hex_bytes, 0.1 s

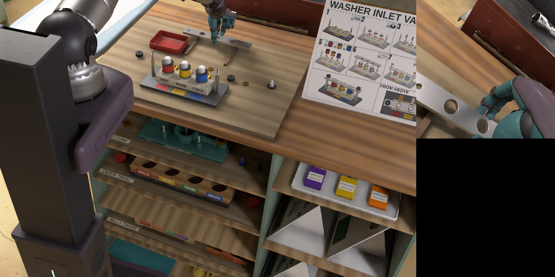R 58 930 1505, 0 100 0, 38 0 92, 27, tips 14 24 124, 23 65 126, 6 66 125, -10 43 56, -22 42 51. Base. Camera 1856, 2 68 73, 100 -3 0

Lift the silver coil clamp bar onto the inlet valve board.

802802809800800800E0C800800800800800800800800800800800800800800800800800800
